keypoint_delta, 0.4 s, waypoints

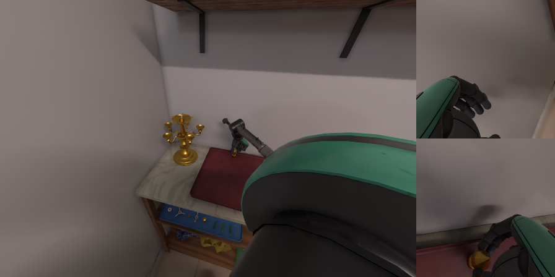R 175 553 663, -24 97 -5, 80 23 55, 25, tips 15 27 124, 24 67 125, 6 67 125, -9 40 61, -20 40 55. L -346 618 -73, -1 100 -5, 68 -3 -73, 39, tips 15 -20 124, 21 -74 125, 4 -74 126, -12 -75 122, -28 -76 109. Base. Head -46 34. Camera 604, 1 57 82, 100 -1 0

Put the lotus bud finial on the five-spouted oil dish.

R500466500514505509486497491t502514496i499493498m499493498r500501497l500501497 L500500500t500500500i500500500m500500500r500500500l500500500 B500500500
